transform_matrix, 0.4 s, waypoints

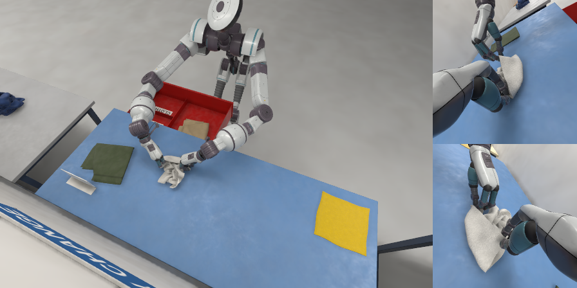R 977 -111 869, 2 4 -100, 62 79 5, 0, tips 23 51 152, 31 69 154, 7 69 153. L 931 57 834, 4 -9 -100, -46 88 -10, 0, tips 23 -51 151, 29 -71 154, 6 -71 154. Base. Camera 1419 447 2011, -50 -21 -84, -36 93 -2
right matrix: -0.786 0.617 0.025 0.977 0.618 0.785 0.041 -0.111 0.006 0.047 -0.999 0.869; gripper: 0.000; thumb: 0.023 0.051 0.152; index: 0.031 0.069 0.154; middle: 0.007 0.069 0.153
left matrix: -0.888 -0.458 0.039 0.931 -0.460 0.884 -0.088 0.057 0.005 -0.096 -0.995 0.834; gripper: 0.000; thumb: 0.023 -0.051 0.151; index: 0.029 -0.071 0.154; middle: 0.006 -0.071 0.154
base: 0.000 0.000 0.000

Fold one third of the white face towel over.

right matrix: -0.634 0.773 0.019 0.958 0.773 0.634 0.022 -0.117 0.005 0.028 -1.000 0.918; thumb: 0.025 0.073 0.143; index: 0.030 0.052 0.147; middle: 0.006 0.062 0.151
left matrix: -0.776 -0.630 0.026 0.926 -0.631 0.775 -0.049 0.064 0.011 -0.054 -0.998 0.884; thumb: 0.024 -0.070 0.143; index: 0.029 -0.056 0.148; middle: 0.006 -0.064 0.150
